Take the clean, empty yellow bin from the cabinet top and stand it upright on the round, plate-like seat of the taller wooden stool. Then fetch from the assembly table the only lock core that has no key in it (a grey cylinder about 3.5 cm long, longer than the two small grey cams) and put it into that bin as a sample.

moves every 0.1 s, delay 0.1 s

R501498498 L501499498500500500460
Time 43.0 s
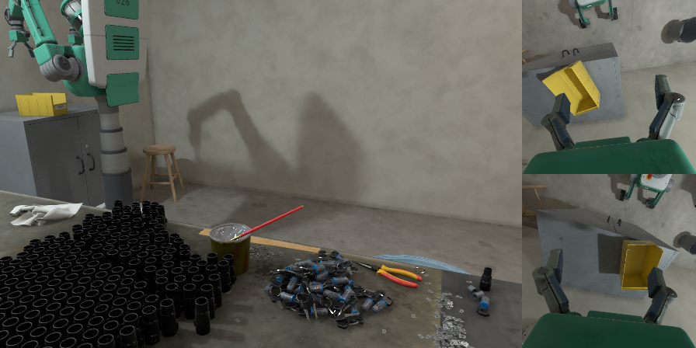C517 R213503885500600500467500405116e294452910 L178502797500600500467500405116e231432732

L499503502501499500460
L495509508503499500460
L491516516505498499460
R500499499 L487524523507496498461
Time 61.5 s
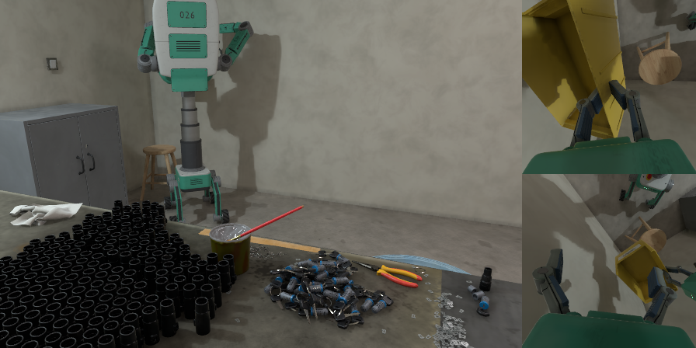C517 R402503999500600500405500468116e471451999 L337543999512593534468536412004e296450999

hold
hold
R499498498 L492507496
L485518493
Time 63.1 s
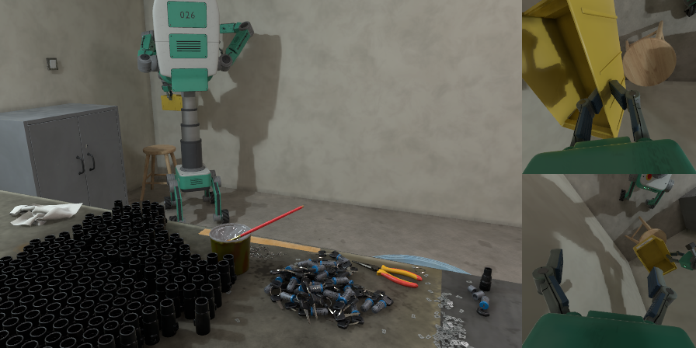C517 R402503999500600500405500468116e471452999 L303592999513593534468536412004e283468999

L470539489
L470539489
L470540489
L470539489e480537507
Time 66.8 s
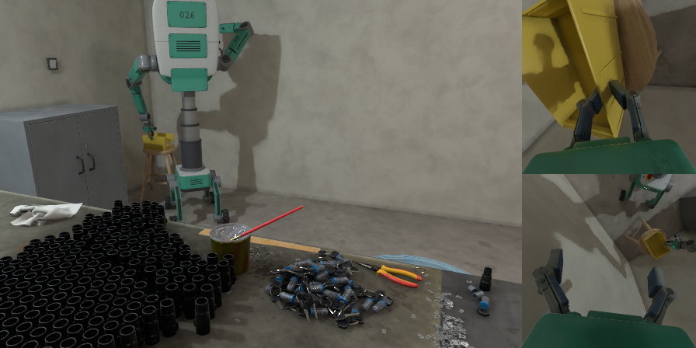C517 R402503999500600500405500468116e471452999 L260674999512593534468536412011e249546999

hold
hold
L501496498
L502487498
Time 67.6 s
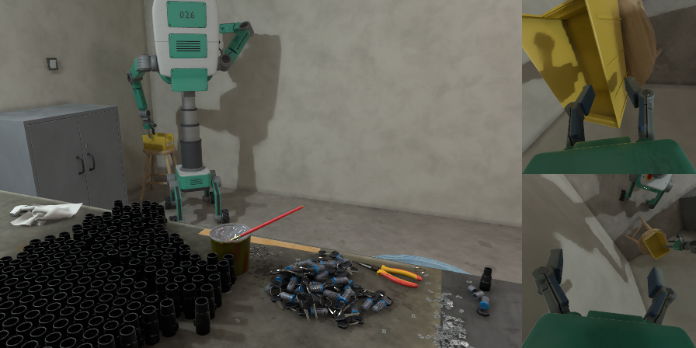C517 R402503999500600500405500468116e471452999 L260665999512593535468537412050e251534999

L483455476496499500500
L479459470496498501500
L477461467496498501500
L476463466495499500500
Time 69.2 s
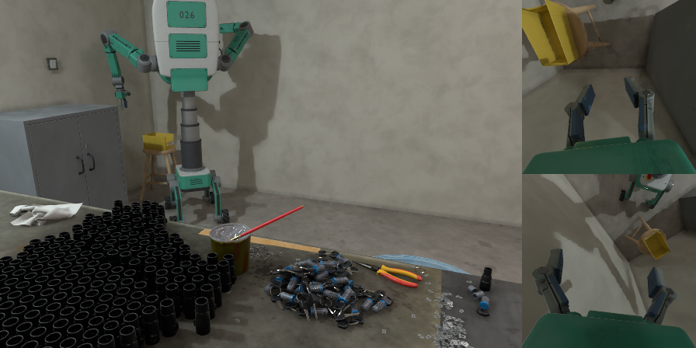C517 R402503999500600500405500468116e471452999 L222598999504599513476514404050e223466995

L476464466495498501500
L476463466495499501500
L475462466495498501500
L475463467495498502500e516479473
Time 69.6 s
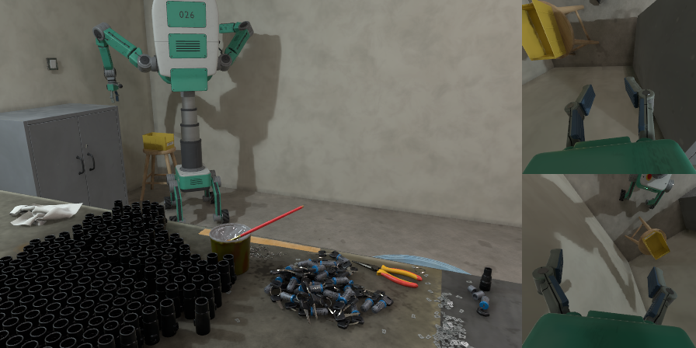C517 R401503999500600500405500468116e471452999 L211583999503600507478508403050e222458971

L477466469495499502500e521476488
L482471475496499501500e519480495
L488479483497499501500e513487499
L494489491e506494502
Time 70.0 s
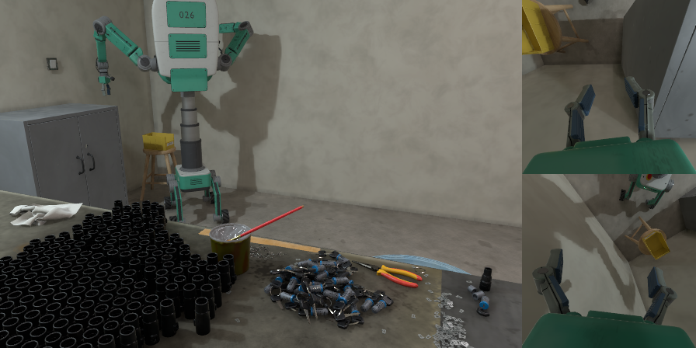C517 R401503999500600500405500468116e471452999 L201569999501600502480502402050e230448962

hold
hold
hold
hold
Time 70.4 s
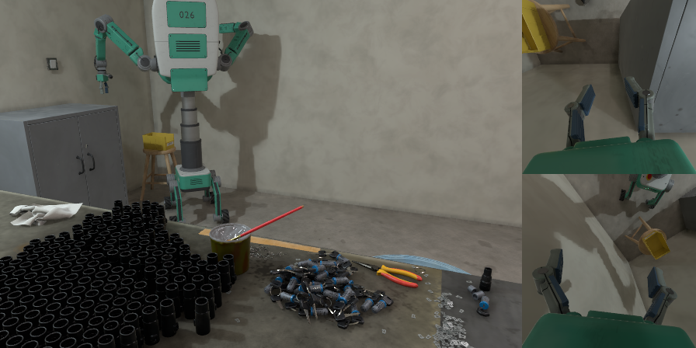C517 R401503999500600500405500468116e471452999 L200567999501600500481501402050e231447962

hold
L502498500
hold
L502498500
hold
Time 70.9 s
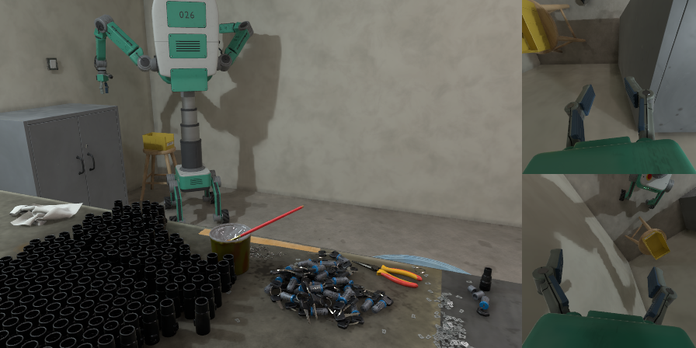C517 R401503999500600500405500468116e471452999 L200567999500600500481500402050e232447962

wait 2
B498499502
B493496506
B487491510
B481486515
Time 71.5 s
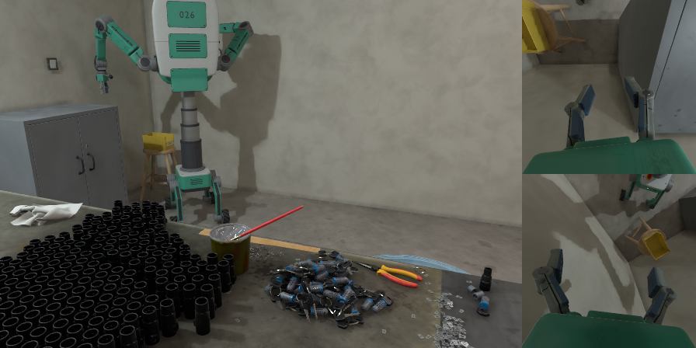C517 R401503999500600500405500467116e472452999 L200567999501600500481500402050e233447960

B475482521
B469479526
B464475530
B460472534
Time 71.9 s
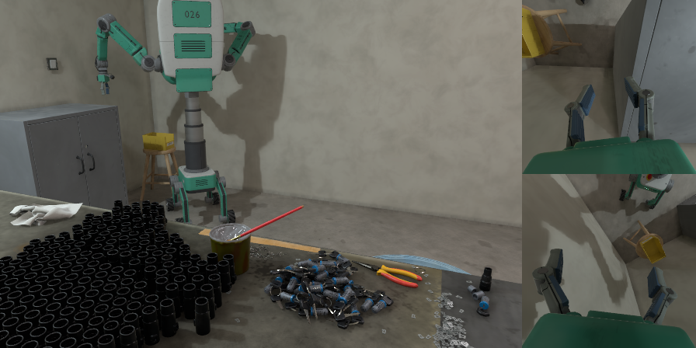C517 R404503999500600500408500462116e477452999 L210567987500600500487500401050e245446945

B456469537
L502498499 B452466540
B448464543
B445461546
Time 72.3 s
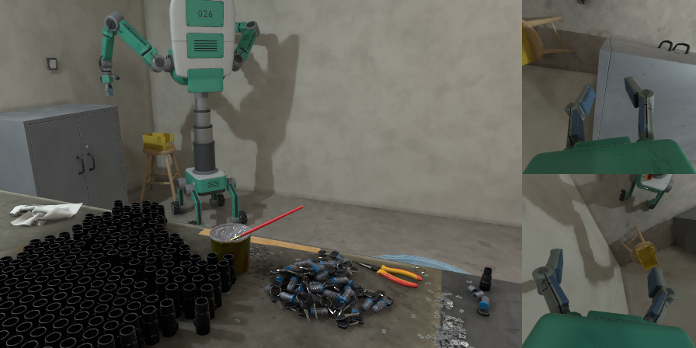C517 R408503999500600500412500452116e487452999 L229567957500600500498500400050e269446919

B444459548
B443458549
B442458550
B442458550
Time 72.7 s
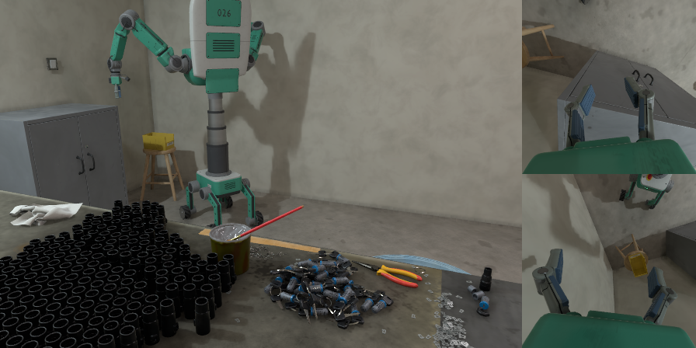C517 R416503999500600500420500440116e499452999 L259567921500600501513501401050e303446889

B442458549
B443459548
B444460547
B447462545
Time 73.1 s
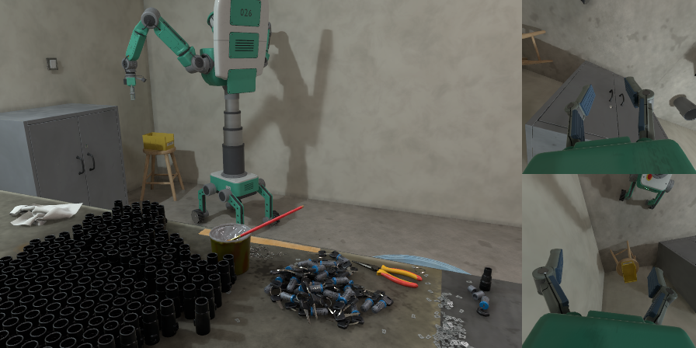C517 R426503999500600500430500429116e511452999 L295567888500600501527501404050e343446863

B450464543
B454467540
B458470536
B462473532
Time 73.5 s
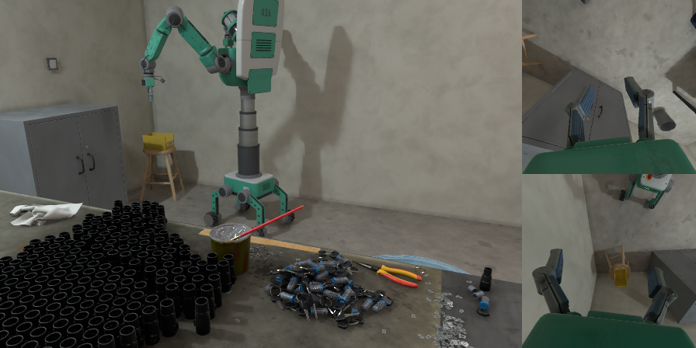C517 R436503999500600500440500420116e521452999 L330566865500600501540501408050e381447846

B467477527
B472481523
B478485519
B484489514
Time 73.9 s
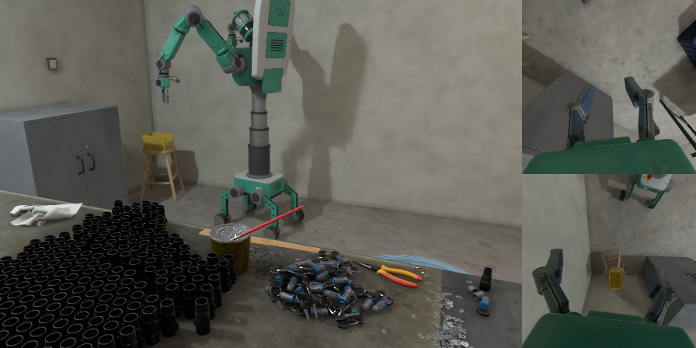C517 R443503999500600500447500415116e527452999 L355566852500600501547501412050e407447838

B490494508
hold
B496501502
B491503505
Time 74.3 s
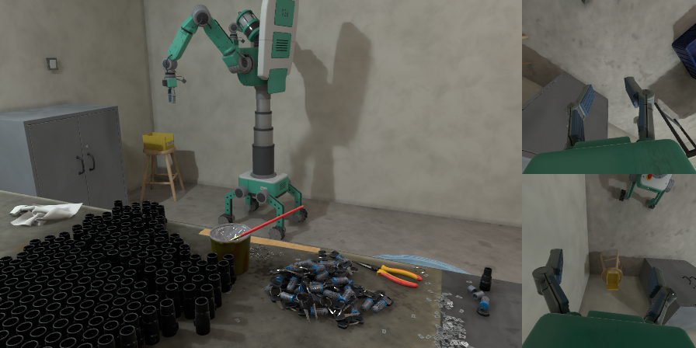C517 R446503999500600500449500414116e530452999 L363566849500600500550500413050e416447835

B484505509
B478508513
B471510516
B465512520
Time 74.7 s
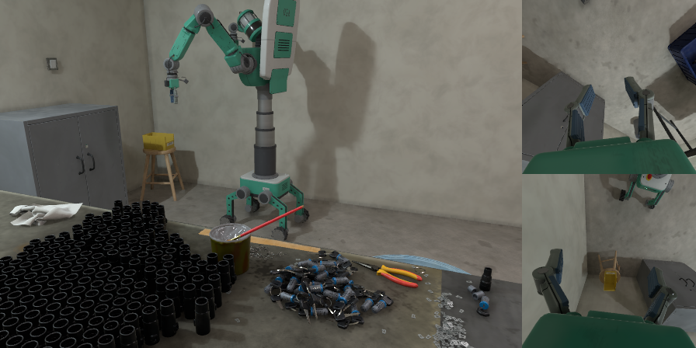C517 R446503999500600500452500412116e531452999 L370566840500600500552500415050e423447828

B459514523
B453515526
B449516529
B444518532
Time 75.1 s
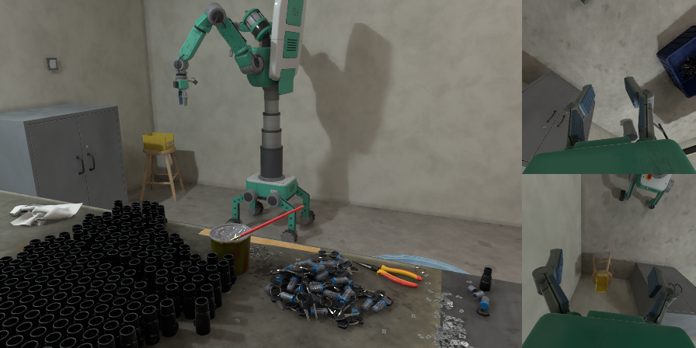C517 R451503999500600500458500409116e534452999 L388566817500600500558500418050e443447809

B441519534
B438520536
B435521537
B433522538
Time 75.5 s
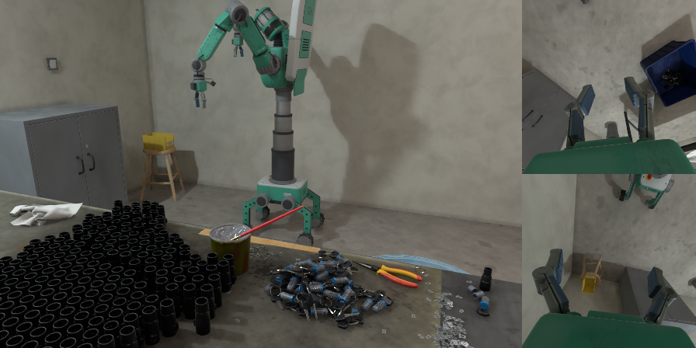C517 R459503999500600500467500406116e540452999 L419567786500600500566500425050e474447784

B431522539
B430522539
B431521539
B432521539
